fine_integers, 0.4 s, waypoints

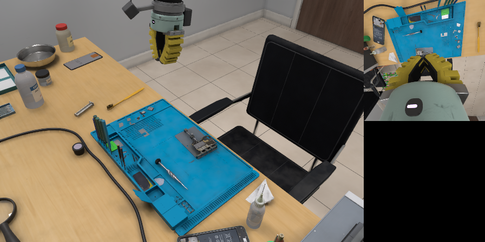R 546 80 292, 19 8 -98, -1 -100 -8, 0. Camera 900 571 625, -48 -58 -66, -77 64 0
54624,7952,29169,-30494,311,-2900,0

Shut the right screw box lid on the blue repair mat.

64959,18300,36312,-29850,329,-4396,20
